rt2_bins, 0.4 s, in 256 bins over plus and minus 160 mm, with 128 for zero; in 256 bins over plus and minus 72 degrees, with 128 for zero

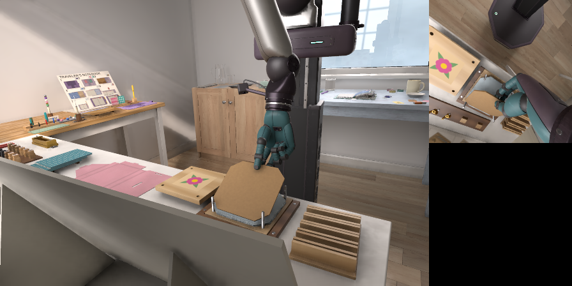R 445 16 86, 83 -10 -55, -54 11 -84, 0, tips 14 40 124, 23 52 125, 6 53 124, -10 43 56, -22 42 51. Base. Camera 974 199 331, -83 -46 -31, -46 88 -6

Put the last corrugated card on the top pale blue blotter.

0 121 129 107 128 128 128 255 128 128 128 128 128 128 128 128 128 128 128 128 128 128 128 128 128 128
